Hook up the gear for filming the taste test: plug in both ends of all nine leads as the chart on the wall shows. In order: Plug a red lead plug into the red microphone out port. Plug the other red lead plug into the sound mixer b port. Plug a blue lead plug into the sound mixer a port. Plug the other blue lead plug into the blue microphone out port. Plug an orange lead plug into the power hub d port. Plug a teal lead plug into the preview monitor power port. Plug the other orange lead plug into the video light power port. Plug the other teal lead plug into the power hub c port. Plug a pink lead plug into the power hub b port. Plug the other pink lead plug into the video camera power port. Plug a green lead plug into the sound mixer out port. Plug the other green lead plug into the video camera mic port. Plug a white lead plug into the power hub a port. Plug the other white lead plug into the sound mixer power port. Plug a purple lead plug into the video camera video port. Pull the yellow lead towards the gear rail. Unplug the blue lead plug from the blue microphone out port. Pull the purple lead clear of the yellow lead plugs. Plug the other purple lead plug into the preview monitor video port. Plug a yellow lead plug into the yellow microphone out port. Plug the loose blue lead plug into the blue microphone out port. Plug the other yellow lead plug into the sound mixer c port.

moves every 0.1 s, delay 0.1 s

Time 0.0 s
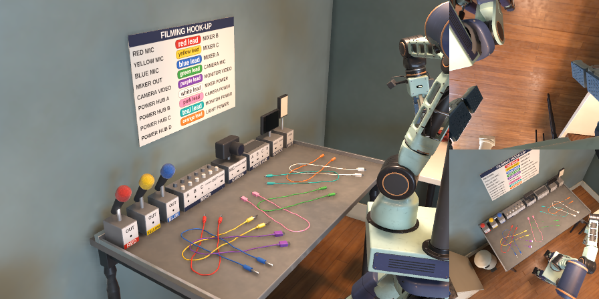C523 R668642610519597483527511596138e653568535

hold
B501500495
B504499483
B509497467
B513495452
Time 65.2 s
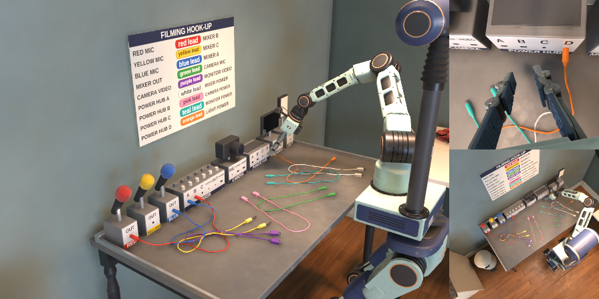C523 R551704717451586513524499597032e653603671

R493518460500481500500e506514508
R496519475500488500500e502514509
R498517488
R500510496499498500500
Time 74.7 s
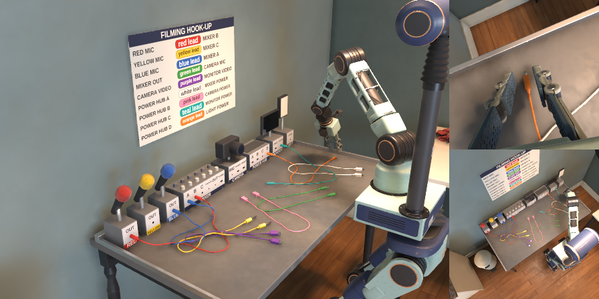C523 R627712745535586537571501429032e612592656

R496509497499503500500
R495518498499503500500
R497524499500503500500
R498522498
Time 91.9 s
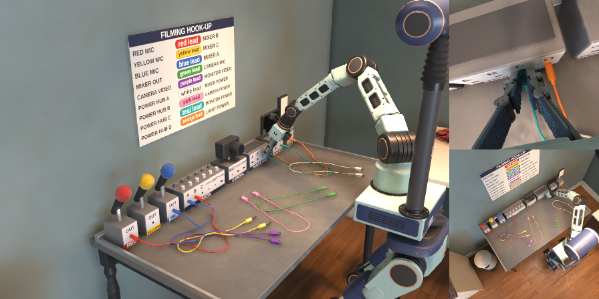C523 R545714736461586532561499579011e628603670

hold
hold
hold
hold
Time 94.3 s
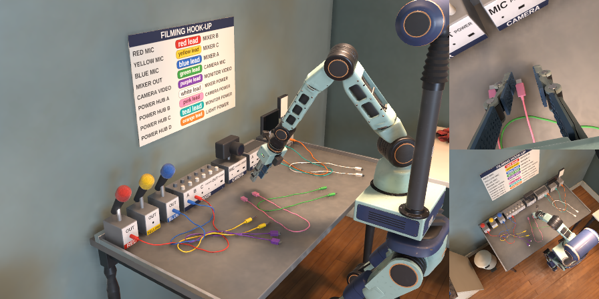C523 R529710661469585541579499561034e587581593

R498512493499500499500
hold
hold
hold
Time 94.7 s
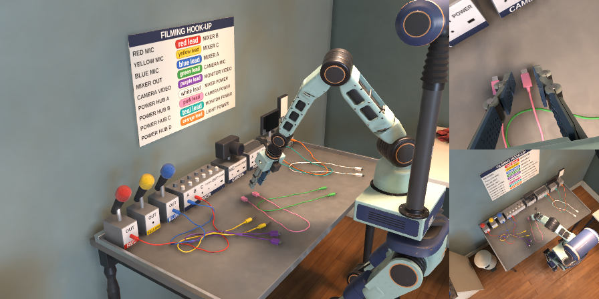C523 R528713659469586541579499561034e585583592

R500504499
R500510499499499501500
R501518499
R501523500499499500500
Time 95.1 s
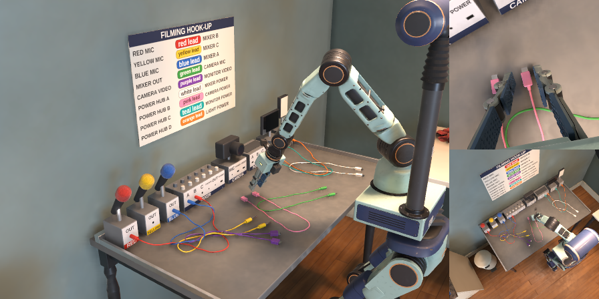C523 R528717659468586540579500562034e583584595

R501520499
R500513500
R500506500
R500502500
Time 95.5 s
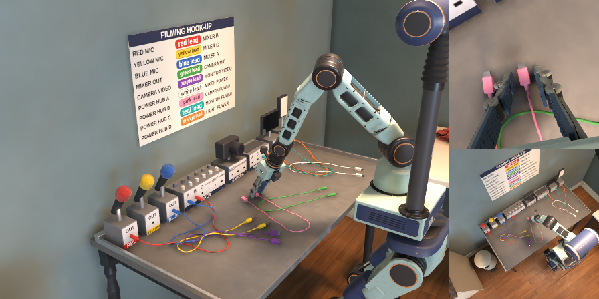C523 R528723659468586539578501562034e580588597

hold
hold
R500501500500500500490
R500500500500500500490
R500500500500500500490
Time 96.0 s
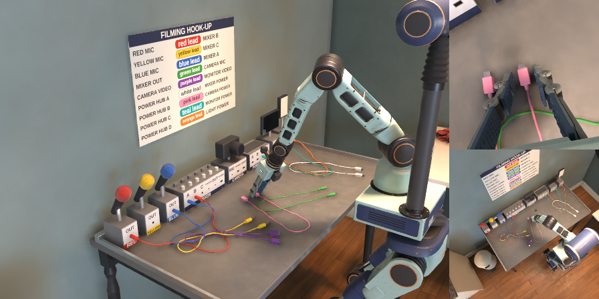C523 R528723659468586539578501562029e580587597

R499500500500500500476
hold
R500499500
R501492501
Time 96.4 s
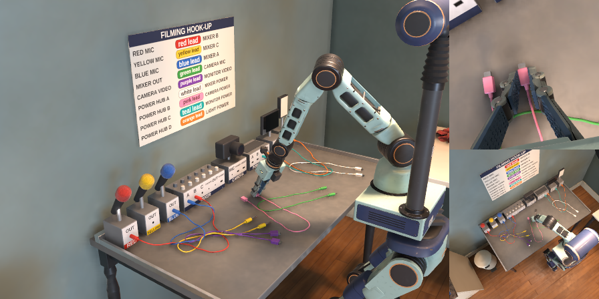C523 R528723659468586539578501562016e580587597

R501484503
R503472511500499500500
R506465521501497501500
R511467535501496501500
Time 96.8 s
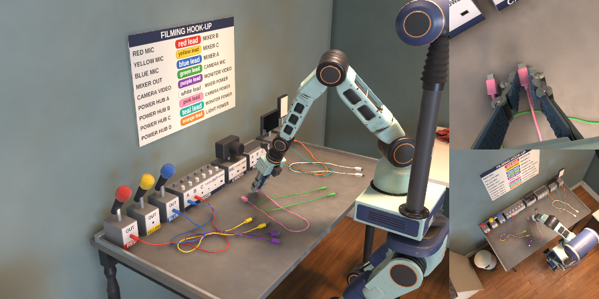C523 R529714662467586539577501563016e588581599

R514475546501495501500
R514486550501495502500
R513494549502494502500
R512498547502494502500
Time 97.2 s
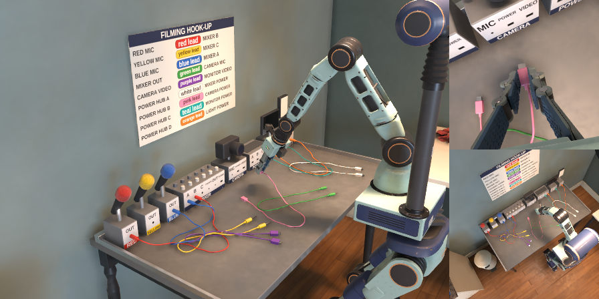C523 R535705681463584539573501569016e600576619

R514500547501495502500
R514502549501495503500
R515508552501494503500
R514514553502494503500
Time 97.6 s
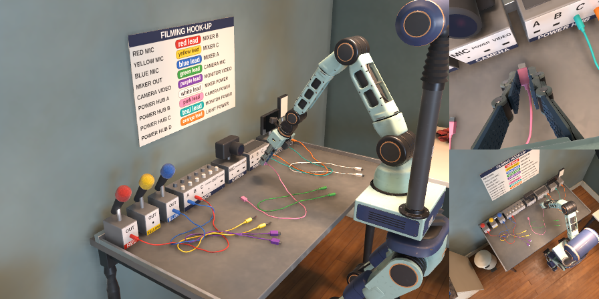C523 R541705702458583537567500575016e612581642

R510520550502495503500
R504522540501497502500
R497518526501498501500
R494512513
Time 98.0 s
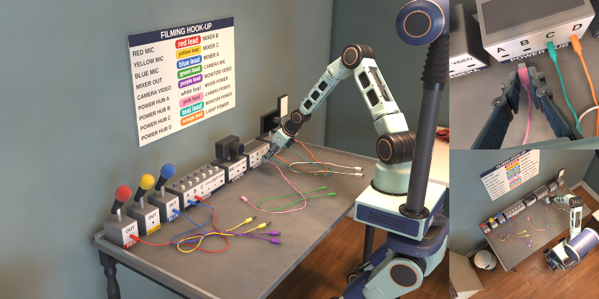C523 R544713721453581536561501579016e620592660

R496505505
R499501501
hold
hold
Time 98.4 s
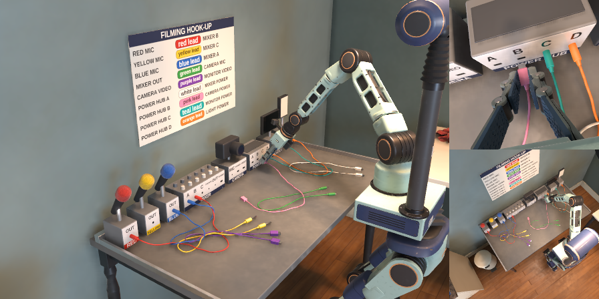C523 R542715724452580536561500579016e619594661

hold
R500500501
R499499502499500498500
R498498503498500497500
R497497504498500497500
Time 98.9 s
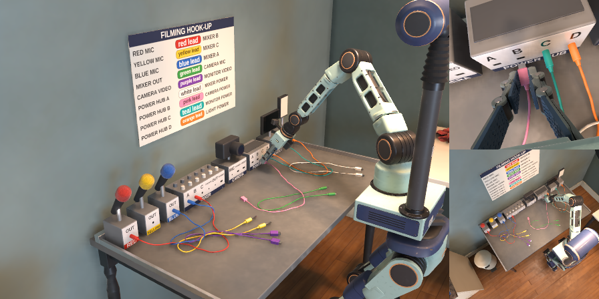C523 R542715724454581535561500579016e619594661

R497498504
R496499503
R495500503
R495500503
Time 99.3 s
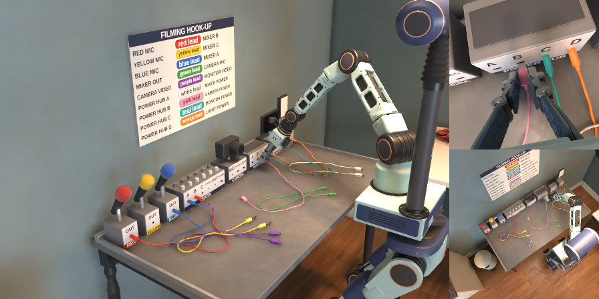C523 R541714726456583534561500579016e618595661

R495500504
R494500505
R493500505
R492500506
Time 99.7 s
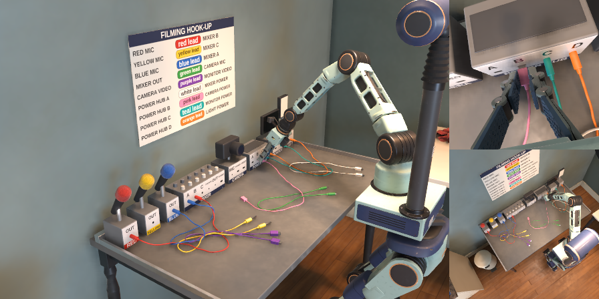C523 R540714726456583534561500579016e617596662

R491500507
R489500508
R490499507
hold
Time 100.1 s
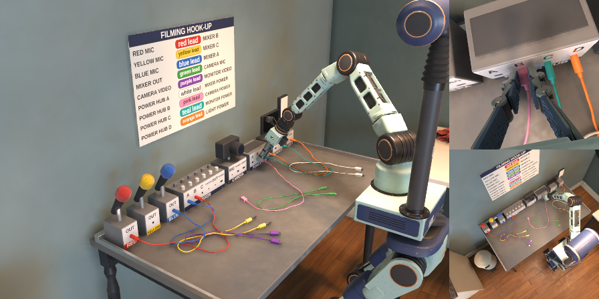C523 R539714727457584533561500579016e616596662

R491500506
R493500505
R495500503
R497500502
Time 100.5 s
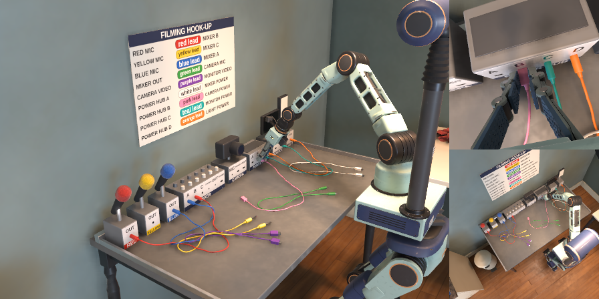C523 R539714727457584533561500579016e616596662

R499500500
R500500500
hold
R499500500
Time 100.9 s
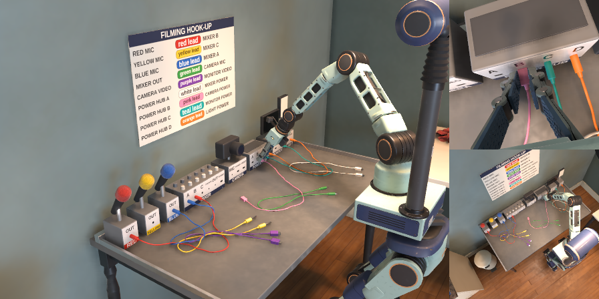C523 R539714727456583534561500579016e617596662

hold
R499500500500500500518
hold
hold
hold
